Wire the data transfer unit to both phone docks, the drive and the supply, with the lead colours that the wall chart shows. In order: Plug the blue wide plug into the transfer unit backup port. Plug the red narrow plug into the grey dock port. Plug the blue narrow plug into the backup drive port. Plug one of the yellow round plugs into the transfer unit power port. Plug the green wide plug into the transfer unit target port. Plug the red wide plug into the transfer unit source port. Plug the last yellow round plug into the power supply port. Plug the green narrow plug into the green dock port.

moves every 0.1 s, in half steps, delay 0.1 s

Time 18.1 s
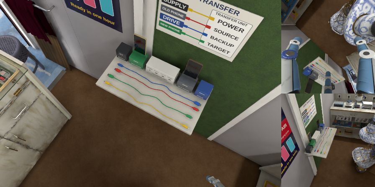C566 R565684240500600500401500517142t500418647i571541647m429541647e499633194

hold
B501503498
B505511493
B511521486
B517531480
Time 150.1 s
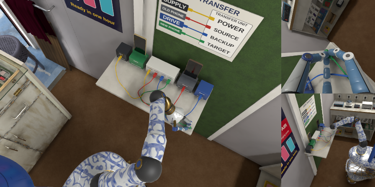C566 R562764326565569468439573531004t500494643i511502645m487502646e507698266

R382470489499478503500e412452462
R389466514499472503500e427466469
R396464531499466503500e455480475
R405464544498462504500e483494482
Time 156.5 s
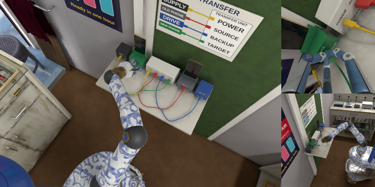C566 R491760413539563567469577445003t500496643i511502645m487502646e497704297

Rt500506496
R499500498
hold
Rt500505497i484495491m517494490
R500500500t500502499i494499497m506498497
R501500502t500499500i500501500m500501500
Ri501501500m499501500
R500500500t500498500i501501500m499501500
R499500498t500497500i501501499m498501499
R498500497t500496501i503502500m497502500
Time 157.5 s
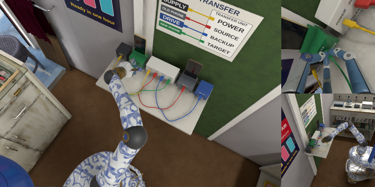C566 R491760413539563567469577445007t500494643i513503646m485503646e497704297

R496496493i503502500
R495492489t500497500i502501500m499501500
R492486484t500495502i500503501m501503501
R486478476t500492502i501504501m500504500
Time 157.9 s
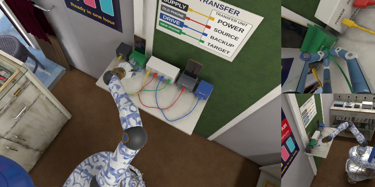C566 R490760412539563567469577445013t500490643i516505645m483504646e496703296

R475470454t500487503i506507501m495507501e491472461
R463464433t500484501i511508500m490508500
R455468417t500488501m491507500
R450476411498500501500i506504500
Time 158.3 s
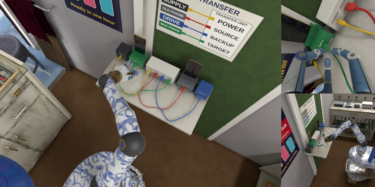C566 R485754403539563567469578445031t500476646i520511646m479511647e494697288

R451484408e459458420
R451490408e463468423
R450494411e480478434
R454496416
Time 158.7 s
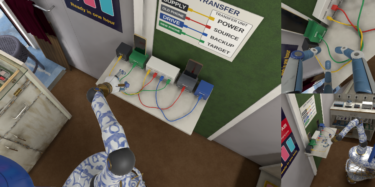C566 R475750383539563567469578445044t500470647i526515646m474515646e485687271

R466498438
R478500459
R489500481
hold
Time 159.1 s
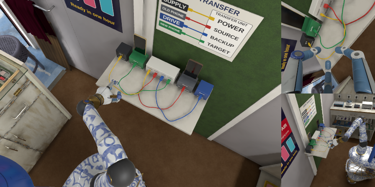C566 R467749370539563567469578445045t500470647i526515646m474515646e487686263

R500500500
hold
hold
Re530514516
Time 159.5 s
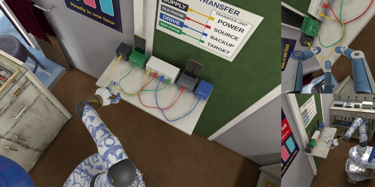C566 R467749369539563567469577445045t500470647i526515646m474515646e487686263

Re562532538
Re575544551
Re572552558
Re567558561
